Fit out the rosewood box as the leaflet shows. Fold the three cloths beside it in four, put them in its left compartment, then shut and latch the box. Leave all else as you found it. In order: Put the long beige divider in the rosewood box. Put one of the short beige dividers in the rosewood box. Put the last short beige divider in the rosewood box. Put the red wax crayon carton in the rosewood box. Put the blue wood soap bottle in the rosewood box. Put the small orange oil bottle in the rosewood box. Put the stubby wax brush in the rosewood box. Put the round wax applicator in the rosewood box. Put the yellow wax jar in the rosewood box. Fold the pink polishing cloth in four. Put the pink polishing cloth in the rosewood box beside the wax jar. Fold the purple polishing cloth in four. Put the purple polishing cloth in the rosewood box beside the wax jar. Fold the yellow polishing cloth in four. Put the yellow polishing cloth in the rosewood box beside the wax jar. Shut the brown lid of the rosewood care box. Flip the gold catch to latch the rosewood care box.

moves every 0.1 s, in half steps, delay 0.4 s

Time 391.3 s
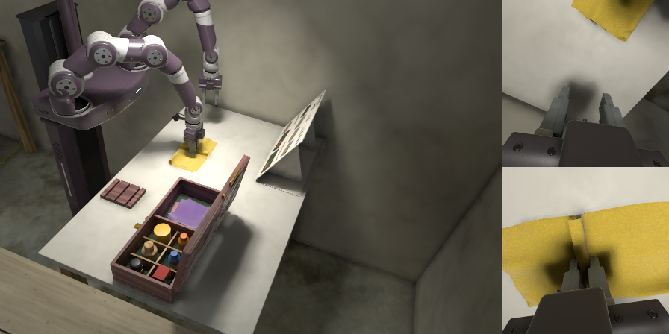C541 R467762572500600500469500405012e433645560 L480729623500600500400500500045e453608623

hold
hold
hold
hold
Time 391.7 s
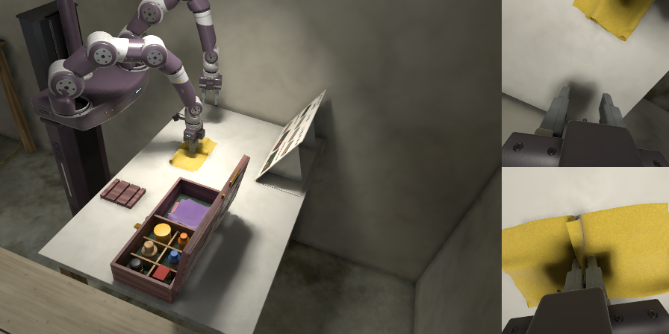C541 R467762572500600500469500405003e433645560 L480729623500600500400500501045e453607623

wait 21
R498504498500500500497
hold
hold
hold
hold
hold
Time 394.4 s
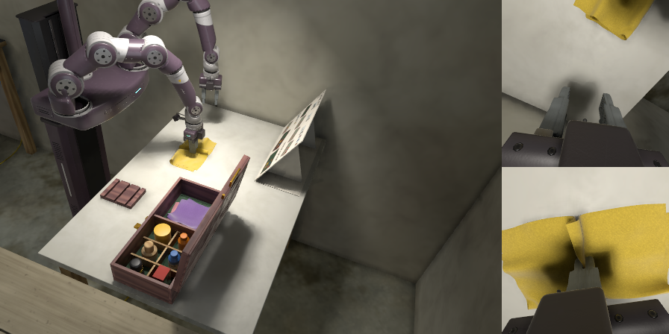C541 R467762572499600500469500405002e433645560 L480729623500600500400500500045e454608623

hold
R498500498
R498494498
R498486498
R496478501
R496474501
R498474498
R498476498
R498476498
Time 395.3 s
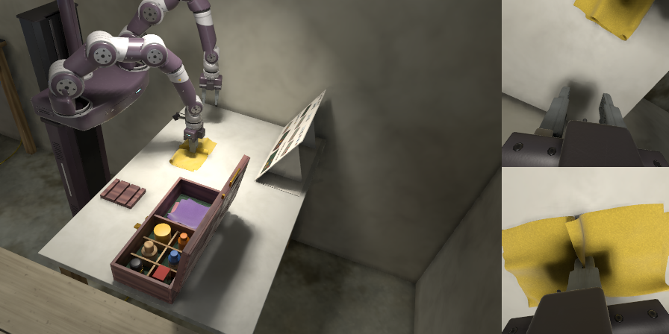C541 R467760572500600500469500405002e433644560 L480729623499600500400499500045e453607623

R498474500
R498476498
R498476498
R498476498
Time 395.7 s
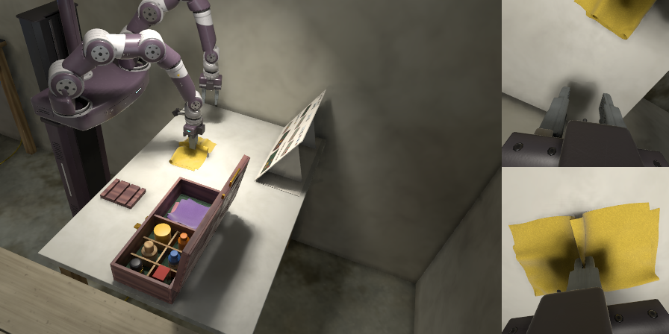C541 R467755572500600500469500405002e432640559 L480729623499600500400500500045e453607623

R498478500
R498486500
R498492498
hold
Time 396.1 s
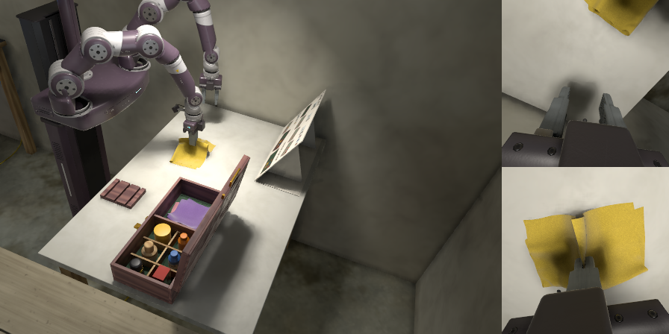C541 R467751572500600500469500405002e430636559 L480729623499600500400499500045e453607623

hold
hold
hold
R498498500
